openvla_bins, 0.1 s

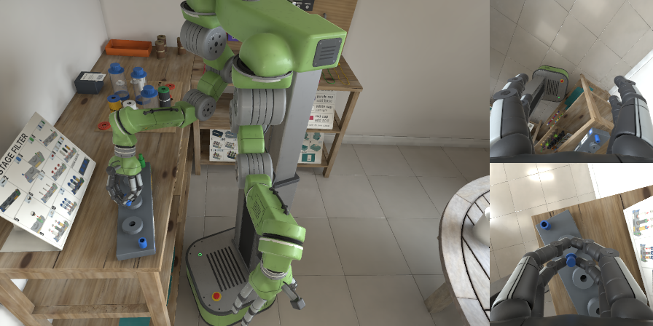R -388 114 1003, -14 94 32, -98 -18 8, 0, tips 18 -7 146, 18 6 146, -18 13 147, -18 -14 147. L 49 325 749, -8 73 68, -80 36 -47, 126, tips 18 74 147, 18 -74 147, -18 -74 147, -18 74 147. Base. Camera 965, 8 -73 -68

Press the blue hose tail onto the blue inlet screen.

135 141 122 128 128 128 0 128 128 128 128 128 128 128 128 128 128 128 128 128 128 128 128 128 128 255 128 128 128 128 128 128 128 128 128 128 128 128 128 128 128
